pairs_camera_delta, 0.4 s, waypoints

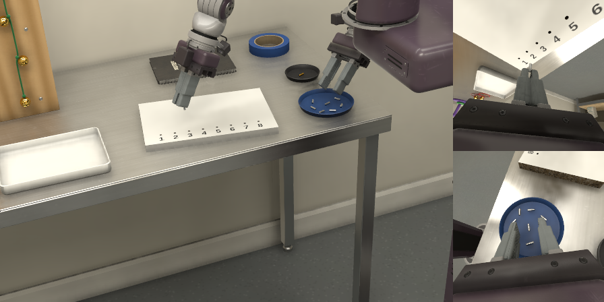R 249 -155 1764, -49 87 -4, -68 -35 65, 34. L -99 -111 1634, -34 91 24, 65 41 -64, 4. Camera 855, -6 -85 -52

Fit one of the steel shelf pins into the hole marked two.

R: position x=+0 y=+0 z=+0 rotation rx=-0.1 ry=+0.0 rz=+0.0 | L: position x=-26 y=+18 z=+6 rotation rx=-9.3 ry=-3.9 rz=+4.9 grip=+1
